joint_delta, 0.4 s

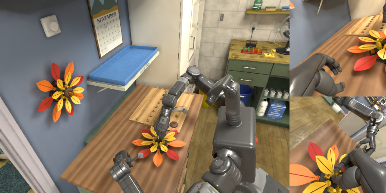R joints 123 28 -98 113 108 -48 -10, 417 41 94, 10 -1 -100, -1 100 -1, 0, tips 15 37 124, 16 56 125, 7 45 63, -10 43 56, -22 42 51. L joints 66 63 -39 100 102 -65 -6, 533 249 63, -8 -37 -93, -78 60 -17, 26, tips 15 -26 124, 24 -68 126, 6 -67 125, -10 -40 66, -21 -39 60. Torso joints 145. Base. Camera 145 752 920, 38 -73 -57, -90 -42 -6

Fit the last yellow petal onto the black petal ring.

R493510494515478524517500t501511496i502489496m500500500r500500500l500500500 L500500500500500500500501t500500500i500500500m500500500r500500500l500500500 B500500500
